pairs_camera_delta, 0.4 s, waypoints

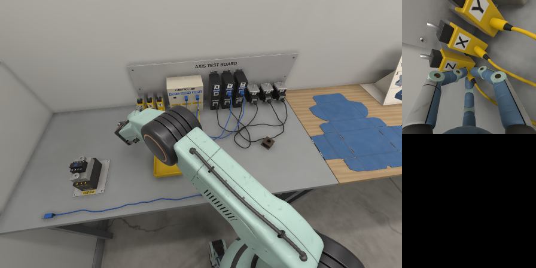R -302 -101 869, -11 -38 92, 6 92 39, 8, tips 0 -12 144, 10 6 145, -11 7 145. Base. Head -8 54. Camera 1542, 0 -59 -81

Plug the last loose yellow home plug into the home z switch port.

position x=+0 y=-4 z=+3 grip=-3 thumb thumb_x=+0 thumb_y=+1 thumb_z=-1 index index_x=-20 index_y=-3 index_z=-11 middle middle_x=+22 middle_y=-5 middle_z=-13 | base forward=+0 left=+0 turn_left=+0.0
